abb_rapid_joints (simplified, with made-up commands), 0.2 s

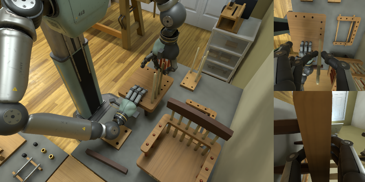R joints 51 54 -105 94 15 50 50, 428 -68 133, 1 100 1, -1 -1 100, 20, tips 0 -19 145, 23 18 146, 0 18 146, -23 18 146. L joints 121 1 -115 89 -66 33 -4, 505 -39 302, -3 1 -100, 100 -3 -3, 5, tips 0 13 144, 23 -78 145, 0 -10 146, -23 -78 145. Torso joints 811. Base. Camera 694 -522 823, -33 52 -79, 84 54 0
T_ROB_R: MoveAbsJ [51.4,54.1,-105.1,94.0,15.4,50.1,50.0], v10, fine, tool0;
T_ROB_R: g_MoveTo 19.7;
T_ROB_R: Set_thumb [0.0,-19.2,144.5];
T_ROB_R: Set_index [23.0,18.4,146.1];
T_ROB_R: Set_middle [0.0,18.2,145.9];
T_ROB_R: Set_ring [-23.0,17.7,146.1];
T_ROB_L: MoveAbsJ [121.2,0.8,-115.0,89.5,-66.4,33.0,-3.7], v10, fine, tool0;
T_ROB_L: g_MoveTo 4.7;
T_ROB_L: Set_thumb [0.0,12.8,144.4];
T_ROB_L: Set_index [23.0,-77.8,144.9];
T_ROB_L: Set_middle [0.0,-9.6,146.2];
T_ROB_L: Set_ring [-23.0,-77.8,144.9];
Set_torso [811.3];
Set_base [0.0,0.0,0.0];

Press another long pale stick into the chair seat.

T_ROB_R: MoveAbsJ [51.2,54.0,-105.5,93.6,15.1,49.9,49.9], v30, fine, tool0;
T_ROB_R: g_MoveTo 4.8;
T_ROB_R: Set_thumb [0.0,6.9,132.4];
T_ROB_R: Set_index [23.0,-2.5,137.3];
T_ROB_R: Set_middle [0.0,-1.7,137.2];
T_ROB_R: Set_ring [-23.0,-2.5,137.9];
T_ROB_L: MoveAbsJ [120.6,0.8,-115.2,89.4,-66.1,32.6,-3.7], v30, fine, tool0;
T_ROB_L: g_MoveTo 5.4;
T_ROB_L: Set_thumb [0.0,13.3,144.1];
T_ROB_L: Set_index [23.0,-77.5,145.1];
T_ROB_L: Set_middle [0.0,-9.6,145.8];
T_ROB_L: Set_ring [-23.0,-77.5,145.1];
